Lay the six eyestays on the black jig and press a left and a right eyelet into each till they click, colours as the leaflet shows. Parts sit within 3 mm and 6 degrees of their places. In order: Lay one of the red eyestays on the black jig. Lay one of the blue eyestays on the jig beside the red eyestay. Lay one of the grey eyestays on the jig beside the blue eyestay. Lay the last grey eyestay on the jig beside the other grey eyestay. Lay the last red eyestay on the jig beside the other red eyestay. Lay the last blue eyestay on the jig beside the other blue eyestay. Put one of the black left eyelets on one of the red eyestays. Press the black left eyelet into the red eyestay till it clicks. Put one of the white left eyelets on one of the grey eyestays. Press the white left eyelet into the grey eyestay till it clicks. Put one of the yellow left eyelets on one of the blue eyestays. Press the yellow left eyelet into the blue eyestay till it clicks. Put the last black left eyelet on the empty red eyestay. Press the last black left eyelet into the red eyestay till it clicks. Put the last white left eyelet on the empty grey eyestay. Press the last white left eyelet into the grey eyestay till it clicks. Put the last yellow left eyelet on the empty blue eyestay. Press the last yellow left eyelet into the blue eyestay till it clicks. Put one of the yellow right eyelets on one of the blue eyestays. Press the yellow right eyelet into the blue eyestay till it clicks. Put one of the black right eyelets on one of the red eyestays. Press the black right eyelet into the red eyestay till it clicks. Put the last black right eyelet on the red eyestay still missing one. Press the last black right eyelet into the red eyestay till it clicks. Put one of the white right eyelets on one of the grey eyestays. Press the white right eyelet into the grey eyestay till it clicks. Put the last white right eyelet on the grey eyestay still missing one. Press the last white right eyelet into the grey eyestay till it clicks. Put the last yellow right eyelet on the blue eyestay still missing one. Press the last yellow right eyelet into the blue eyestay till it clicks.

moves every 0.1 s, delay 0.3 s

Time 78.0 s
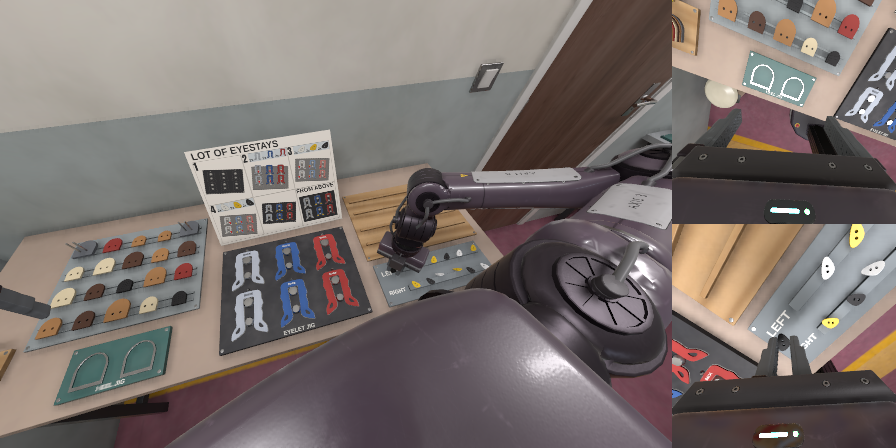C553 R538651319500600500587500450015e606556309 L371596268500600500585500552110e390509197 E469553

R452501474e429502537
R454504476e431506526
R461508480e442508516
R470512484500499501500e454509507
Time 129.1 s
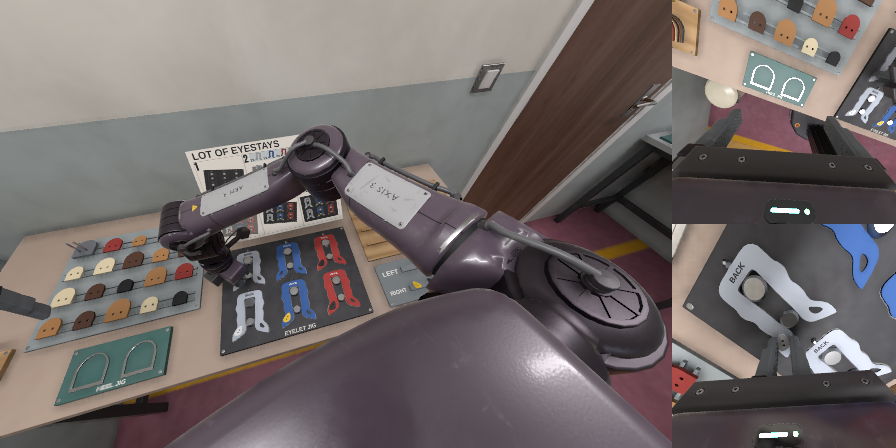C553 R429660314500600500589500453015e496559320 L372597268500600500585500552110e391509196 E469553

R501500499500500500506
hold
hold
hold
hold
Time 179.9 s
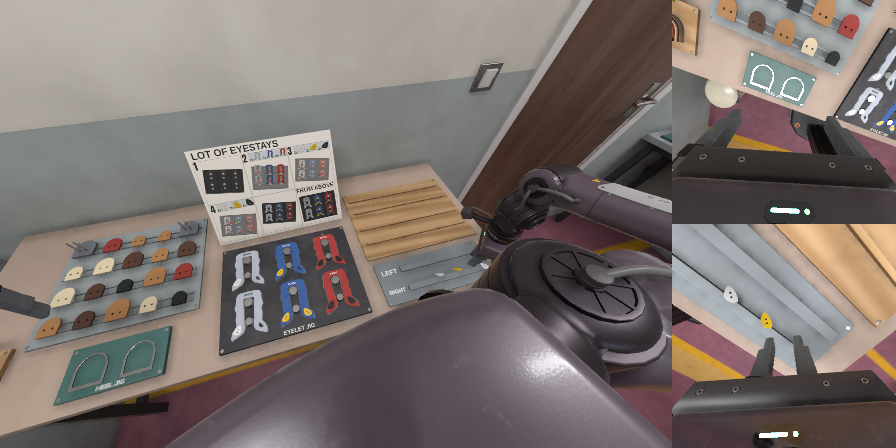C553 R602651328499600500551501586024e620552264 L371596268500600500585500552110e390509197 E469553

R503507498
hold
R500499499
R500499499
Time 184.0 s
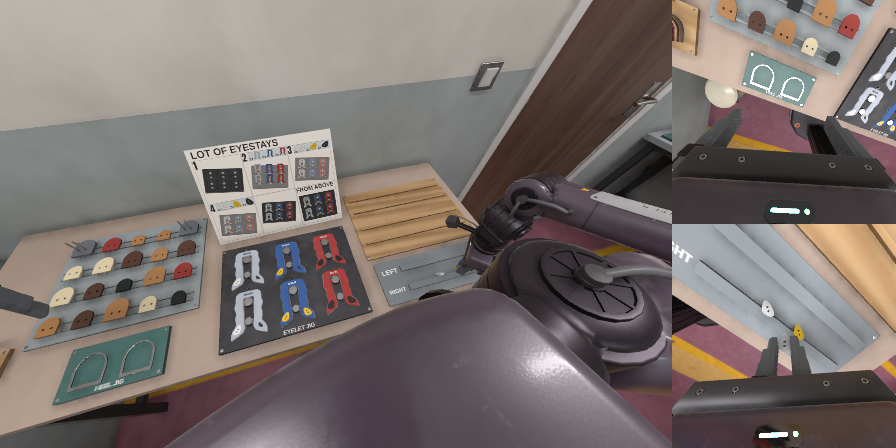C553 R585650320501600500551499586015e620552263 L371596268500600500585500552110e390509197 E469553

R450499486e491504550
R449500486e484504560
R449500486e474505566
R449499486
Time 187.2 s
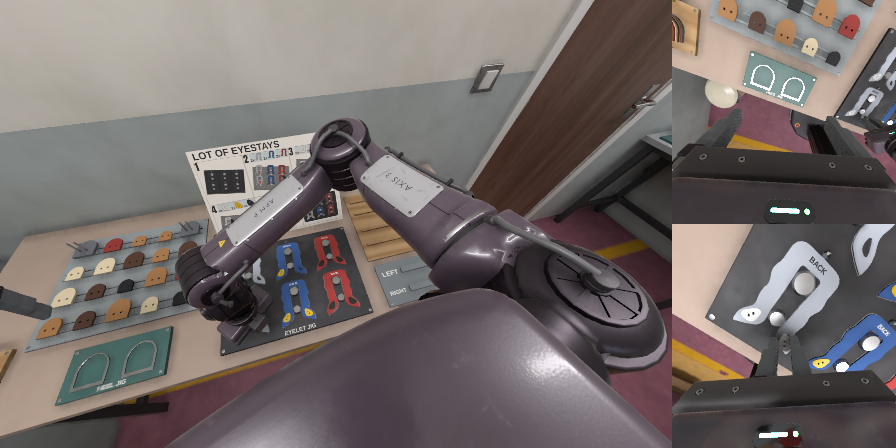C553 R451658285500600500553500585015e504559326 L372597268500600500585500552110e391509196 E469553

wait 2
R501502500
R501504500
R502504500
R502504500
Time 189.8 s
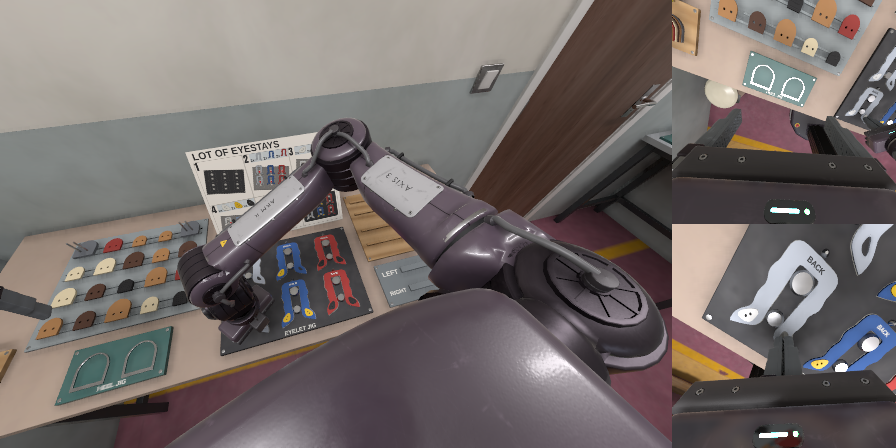C553 R452659285500600500553500585000e505560327 L372597268500600500585500552110e391509196 E469553

R502504499
R502506499
R501507500
R501509500
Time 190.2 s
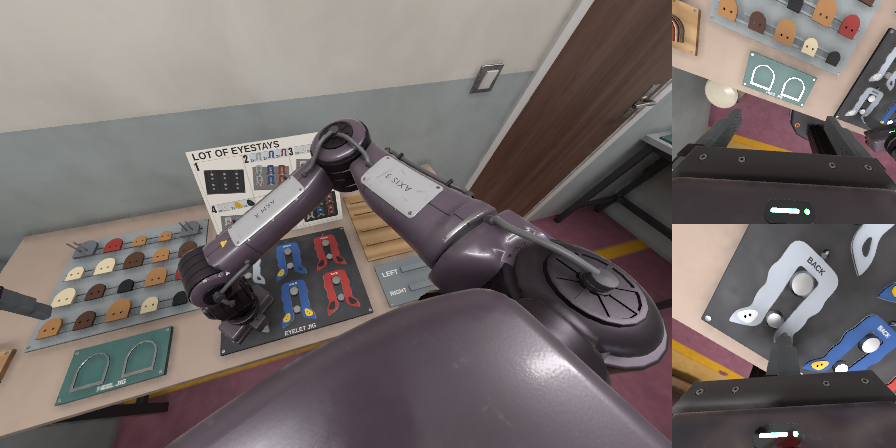C553 R452659285500600500553500585000e504560327 L372597268500600500585500552110e391509196 E469553

R501510500
hold
hold
R501502500
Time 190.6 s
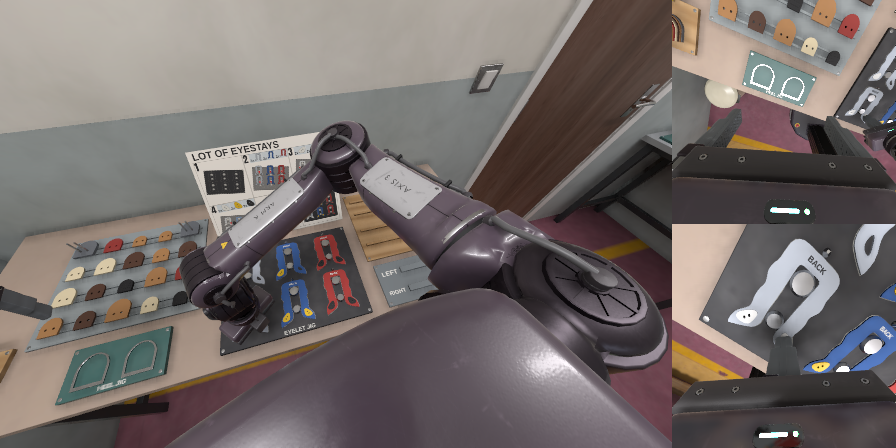C553 R451661286500600500553500585000e504561327 L372597268500600500585500552110e390509197 E469553

R503493500500501500532
R510482502500502500500
R521474505500503500500e516483511
R535479509500506501500e528485517
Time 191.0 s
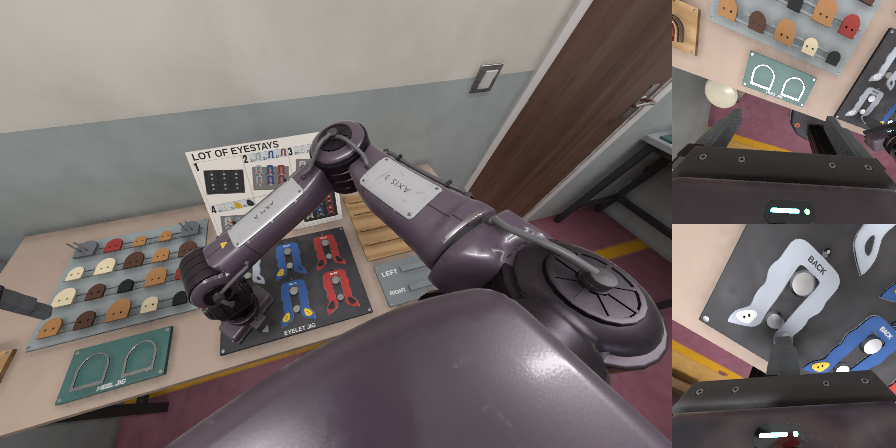C553 R451660285500600500553500585000e504560326 L372597268500600500585500552110e391509197 E469553

R547488512500508501500
R552495515500508500500
R551498516500508499500
R551500515500508499500
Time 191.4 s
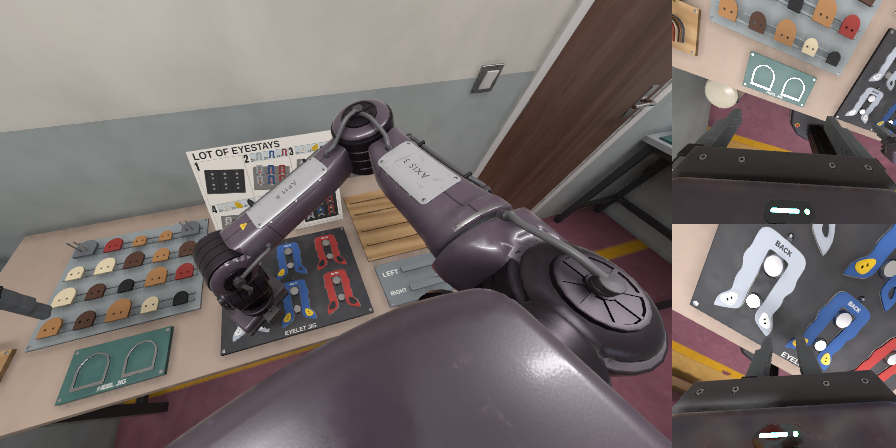C553 R463651289500600500559500581032e513555332 L372597268500600500585500552110e391509197 E469553

R552500514500507500500
R552500514500507500500
R552500515500508500500e560496498
R552500516500508499500e565496491
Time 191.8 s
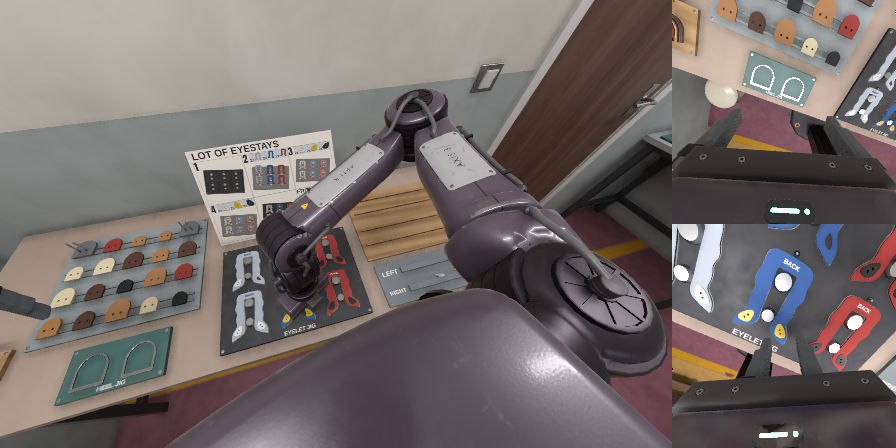C553 R485650295500600500568500573032e534553338 L372597268500600500585500552110e391509196 E469553

R552500515500508499500e567498484
R552500515500508500500
R552500515500508500500
R552500514500508499500
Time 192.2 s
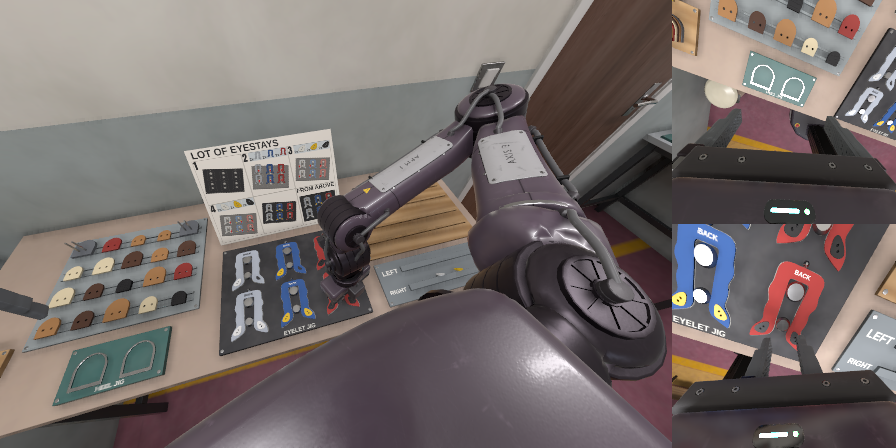C553 R508649302500600500577500564032e562551337 L372596268500600500585500552110e391509196 E469553

R551499514500508500500
R551500514500508500500
R552500514500508499500
R552500514500508499500e531504440
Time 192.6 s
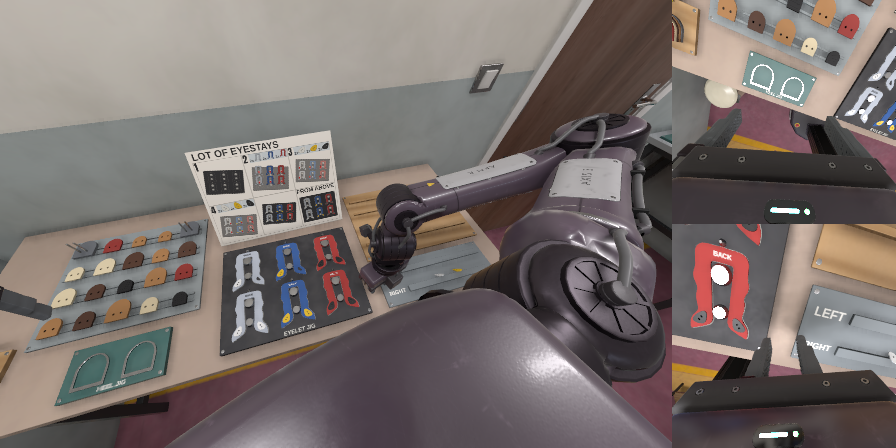C553 R530651309500600500584500555032e595554321 L372597268500600500585500552110e390509196 E469553

R551500515501509500500e521496445
R551501514501508499500e515491455
R548502514500508499500e507491468
R542506512500508500500e504490480
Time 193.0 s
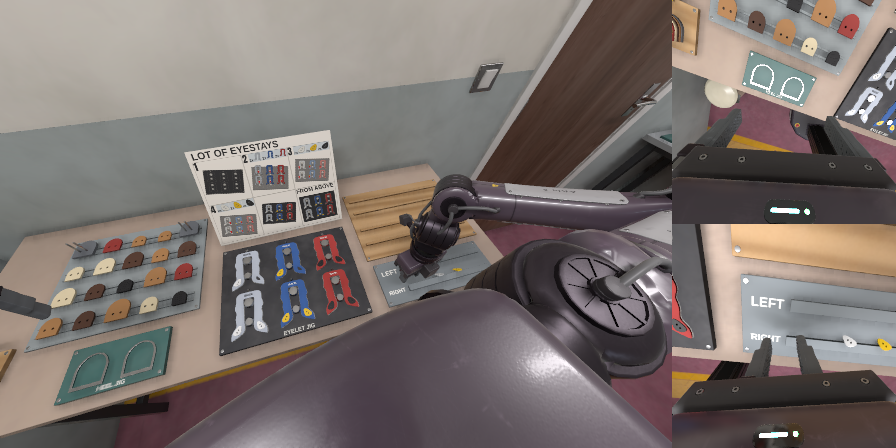C553 R553650316500600499590501543032e615557291 L371596268500600500585500552110e390509197 E469553

R532509510501508500500
R521511505500506500500
R510510502500504500500
R504506500
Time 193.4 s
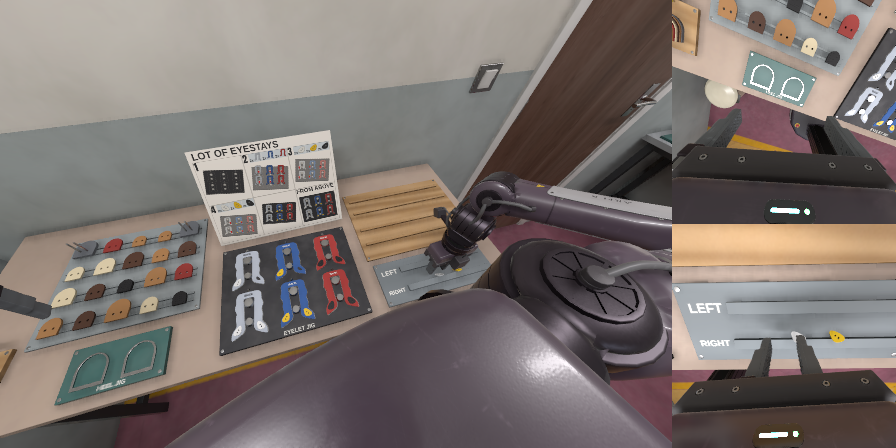C553 R573653322500600500595500532032e620553275 L371597268500600500585500552110e390509197 E469553

hold
hold
hold
R500500499500501500500
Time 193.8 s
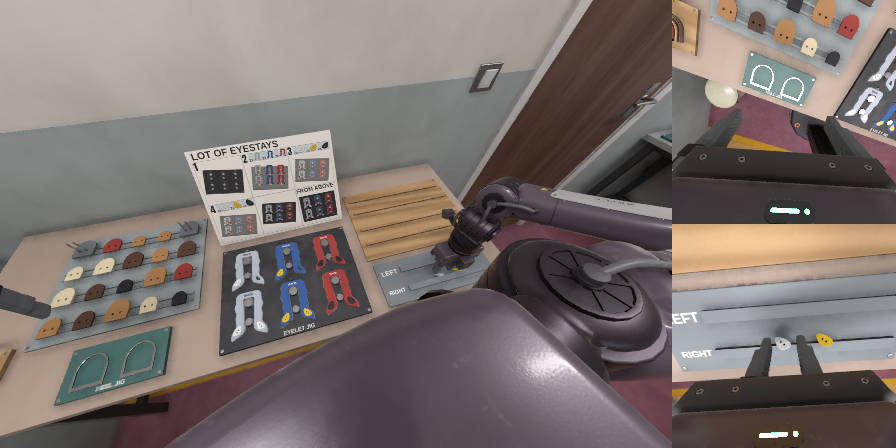C553 R577656324500600500596500527032e620553274 L371596268500600500585500552110e390509197 E469553

R500501499
R499503498
R499506498
R500508499
R500508499
R500507499
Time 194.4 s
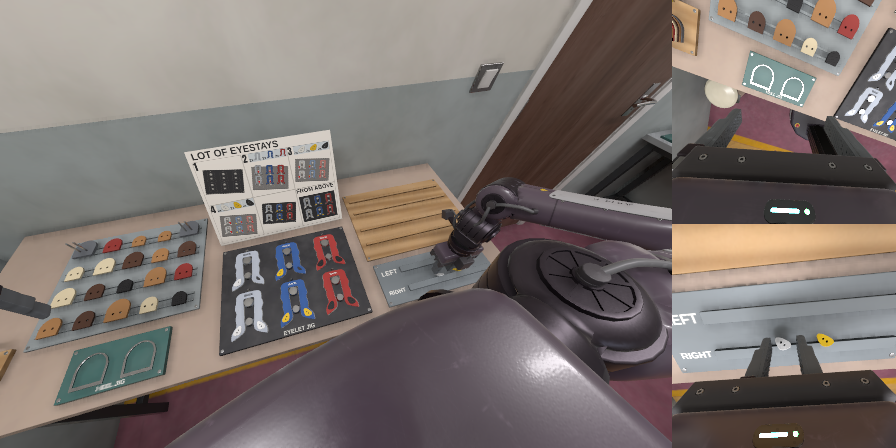C553 R577657324500600500596500526032e620553274 L371596268500600500585500552110e390509197 E469553

R501505499
R500503499
hold
R500500499
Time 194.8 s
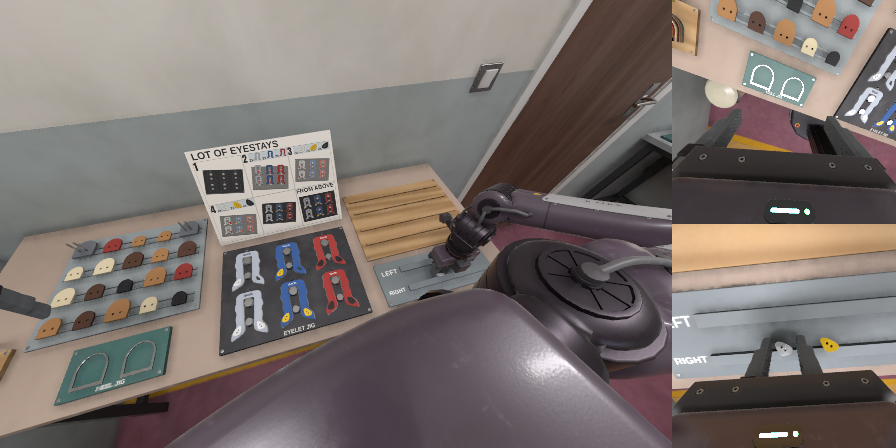C553 R577661323500600499596500526032e619553276 L371596268500600500585500552110e390509197 E469553

R500499499501500500497
hold
R500500499500500500500
hold
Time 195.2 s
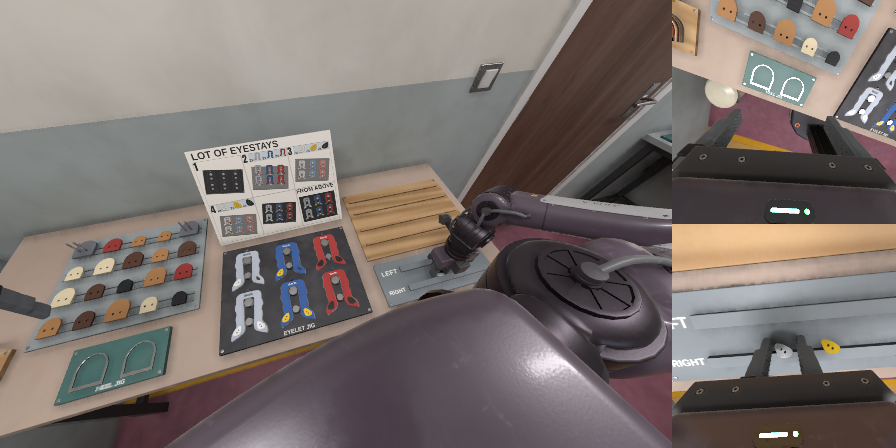C553 R577662324500600500596500526032e619553277 L371596268500600500585500552110e390509197 E469553

hold
R500499499500500500497
hold
R500499499500500500497
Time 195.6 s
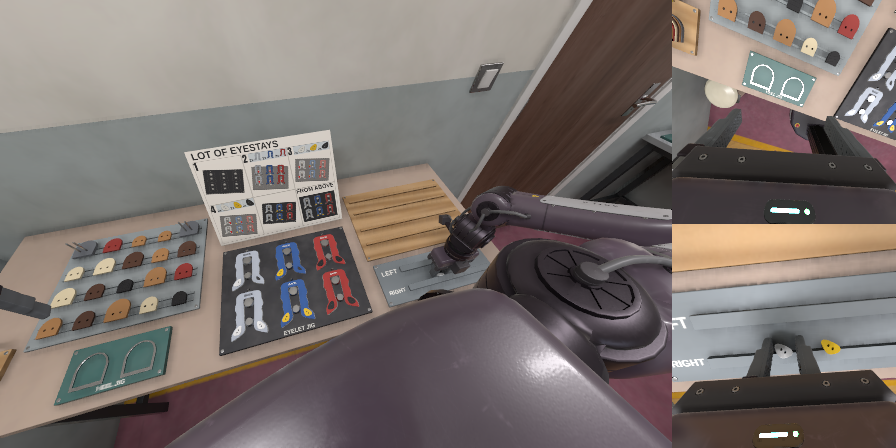C553 R577662324500600500596500526029e619553277 L371596268500600500585500552110e390509197 E469553

hold
hold
hold
hold
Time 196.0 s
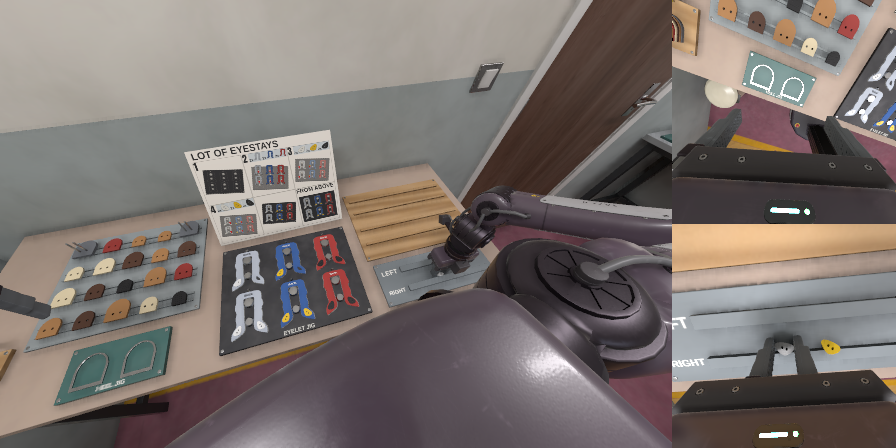C553 R577662324500600500596500526024e619553277 L371596268500600500585500552110e390509197 E469553

hold
hold
R499499498
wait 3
R500495499
R501490498
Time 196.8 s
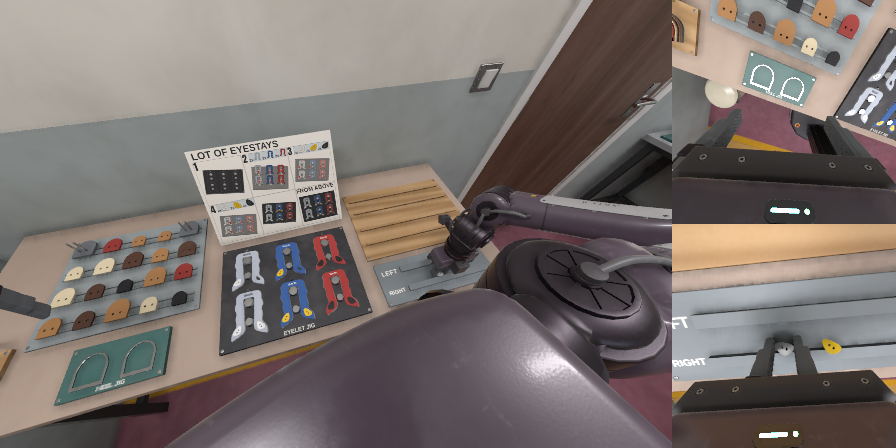C553 R577662323500600500596500526024e619553277 L371596268500600500585500552110e390509197 E469553

R502491493
R502495489e502502489
R502501491e501503493
R502505494500500500508e500500499
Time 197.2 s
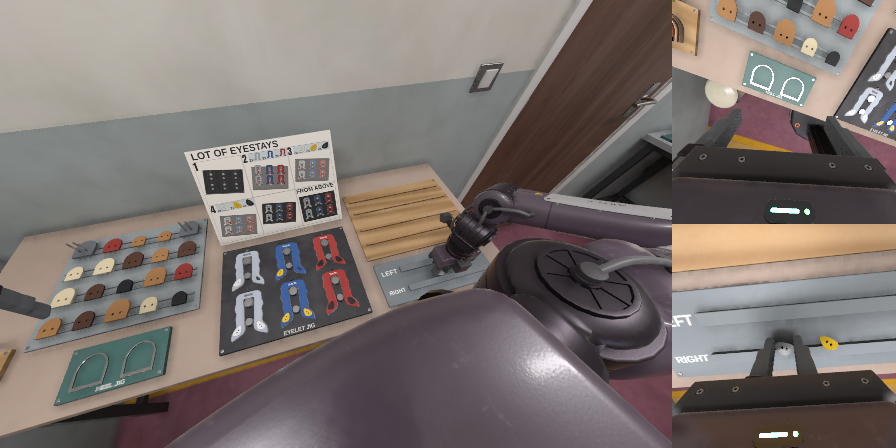C553 R577659323500600500597500526024e619552276 L371596268500600500585500552110e390509197 E469553

R501504497
hold
R500500499
hold
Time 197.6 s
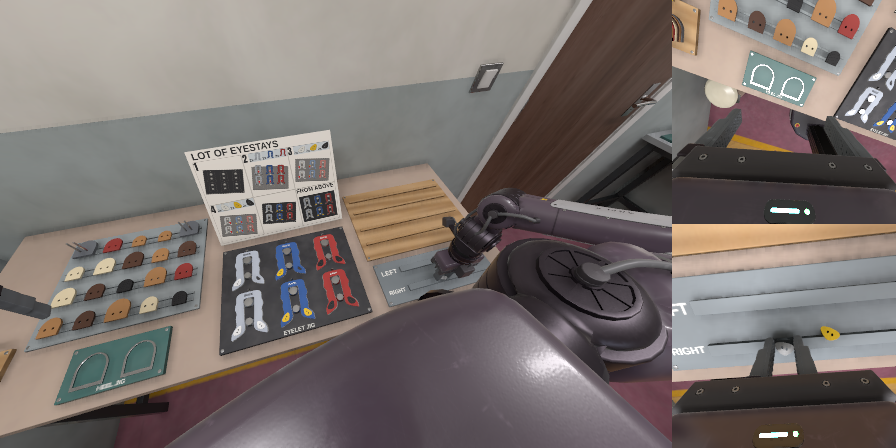C553 R578660320500600500596500526024e620552272 L371596268500600500585500552110e390509197 E469553

hold
R500499499
R500498499500499500497
R500497500500496500500
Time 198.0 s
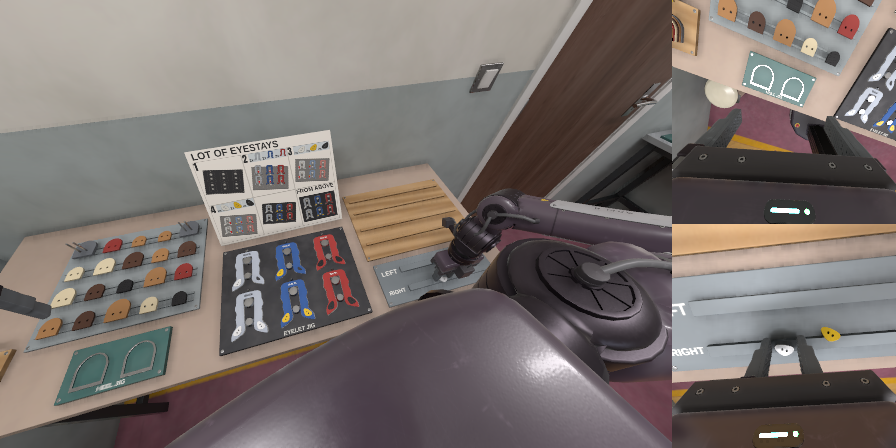C553 R578660320500600500596500526032e620552272 L371596268500600500585500552110e390509197 E469553

R500497499501492500500
R500496499501487500500
R500495499500484500497
R500495499500482500500
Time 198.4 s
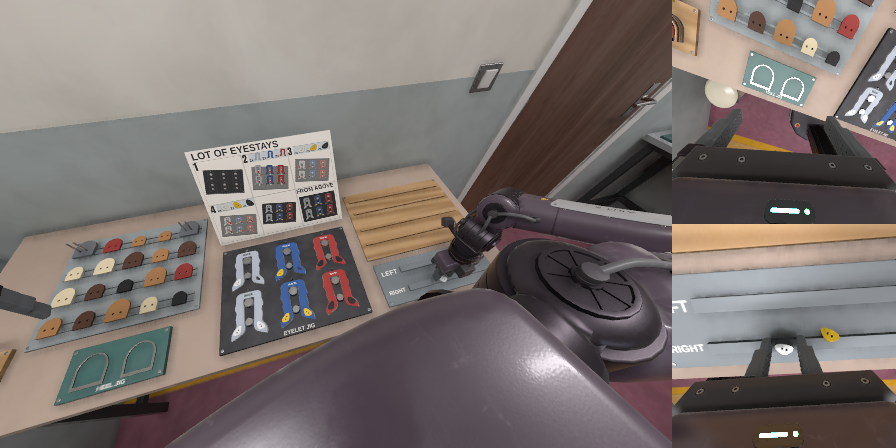C553 R578659320500600500595500531032e620552272 L371596268500600500585500552110e390509197 E469553

R500496499500481500497e500500500
R500495499500482500500e500500499
R501494499500482500500e500499499
R501494498500482500500
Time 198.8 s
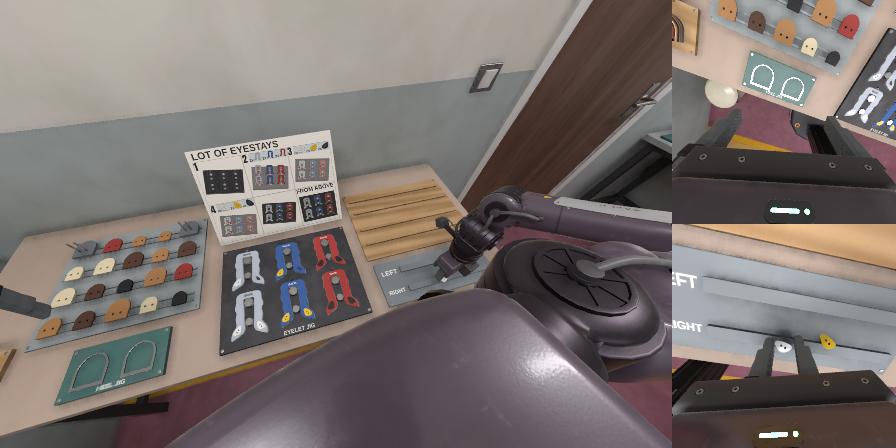C553 R578658320500600500584500554023e620551272 L371596268500600500585500552110e390509197 E469553

R500495497500482500500
R500496496500482500500
R501498496500482500500
R501500496500482500500e500500499
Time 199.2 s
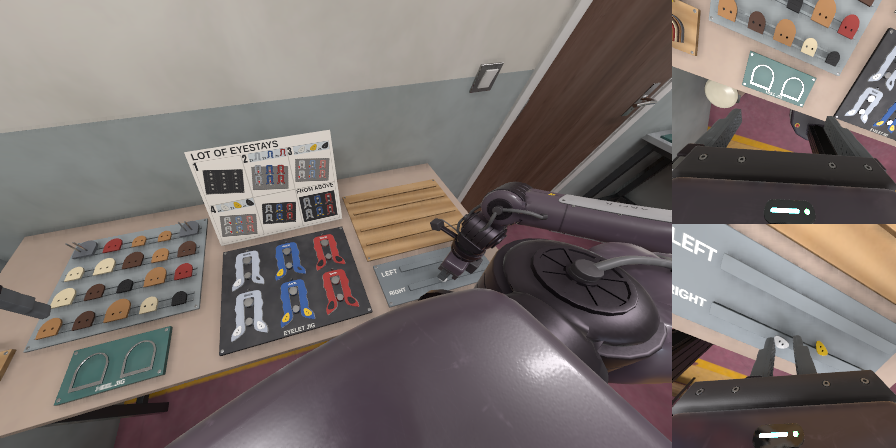C553 R578655320500600500566500575023e620550271 L371596268500600500585500552110e390509197 E469553

R501502497500482500500
R501502497500482500500
R501502498500482500500
R500502499500482500500
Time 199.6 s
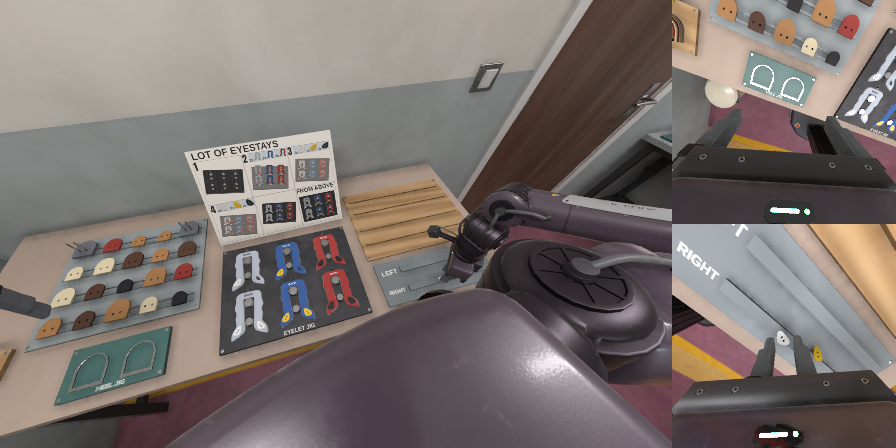C553 R578655318500600500542500591023e620548270 L371596268500600500585500552110e390509197 E469553

R500502499500483500500
R500501499500486500500e500501502
R500501499500490500500
R501500499500495500500
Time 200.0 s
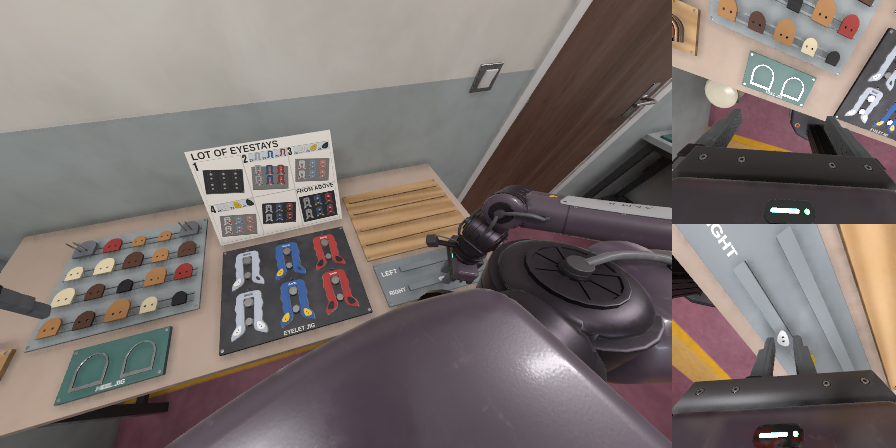C553 R578656318500600500515500599023e620547271 L371596268500600500585500552110e390509197 E469553

hold
hold
hold
R500503497500498500500
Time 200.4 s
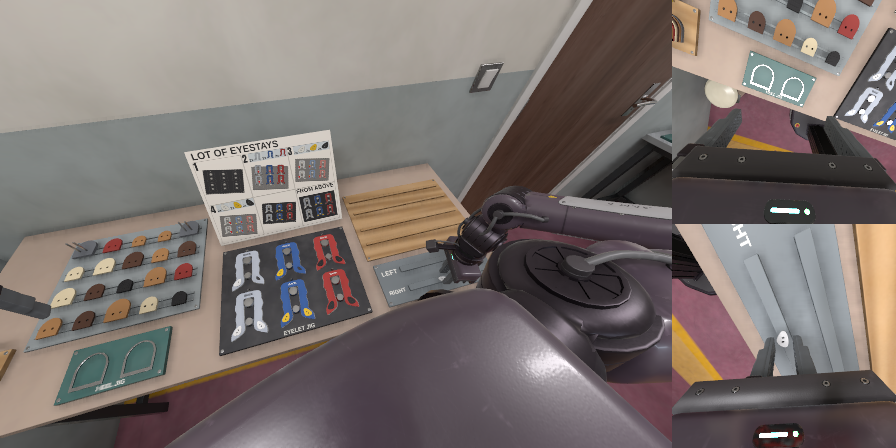C553 R578657318500600500502500600023e620547272 L371596268500600500585500552110e390509197 E469553

R500507496500496500500
R501507498
R501505499
hold
R500501499
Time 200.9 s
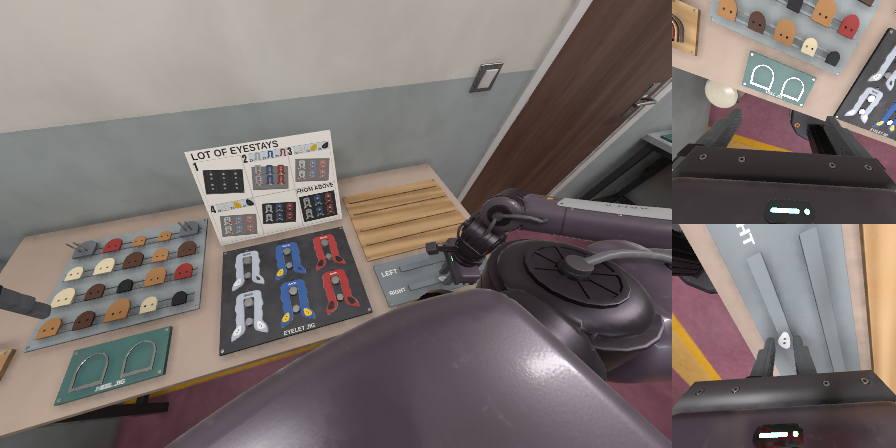C553 R578658317500600500499500600023e620547272 L371596268500600500585500552110e390509197 E469553

R500500499500500500497
hold
hold
hold
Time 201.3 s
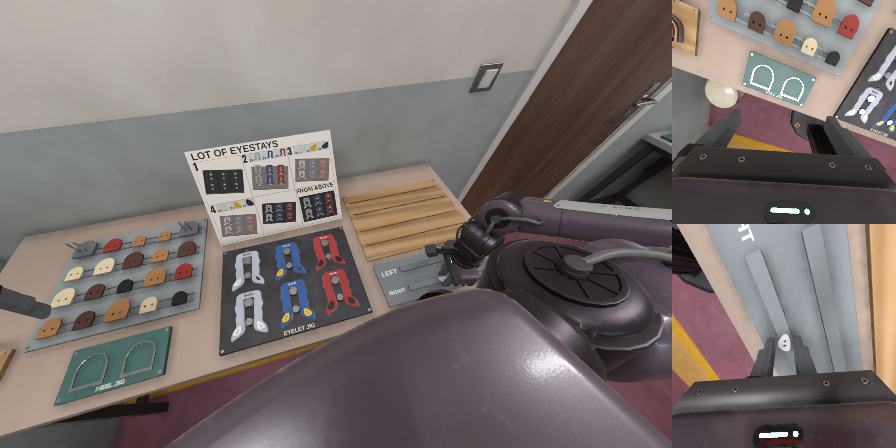C553 R578660317500600500499500600023e619547273 L371596268500600500585500552110e390509197 E469553

R500499499501500500497
hold
R500500499500500501497
R500500499
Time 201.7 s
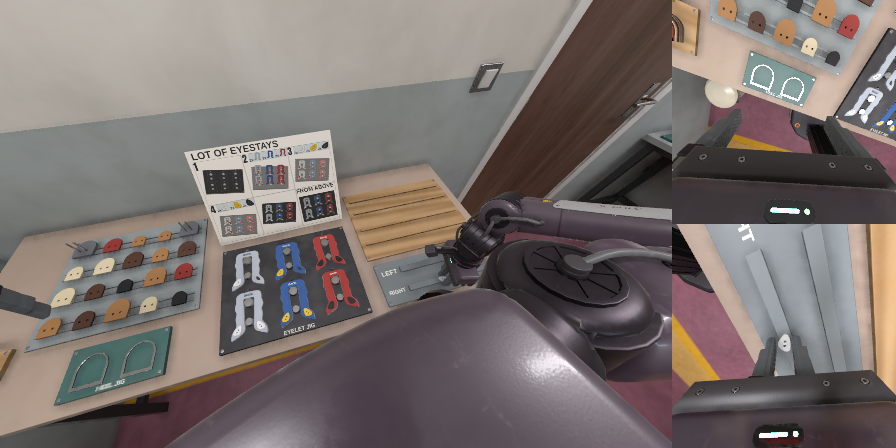C553 R578660317500600500499500600020e619547273 L371596268500600500585500552110e390509197 E469553

R500500499500500500500
hold
hold
R500492499500500500492
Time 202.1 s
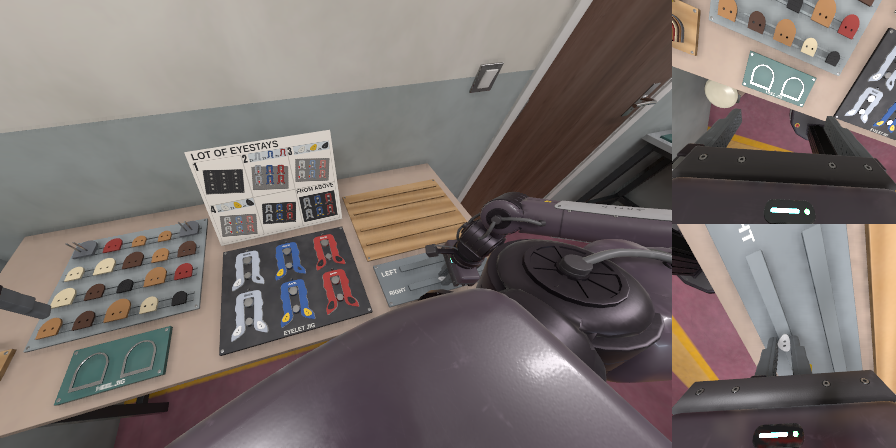C553 R578660317500600500499500600015e620547273 L371596268500600500585500552110e390509197 E469553

R497484499500500500492
R485481498500501500492e500502501
R471481499500502500500e499509513
R459486500500504500500e496512531
R451493500500506500500e492514545
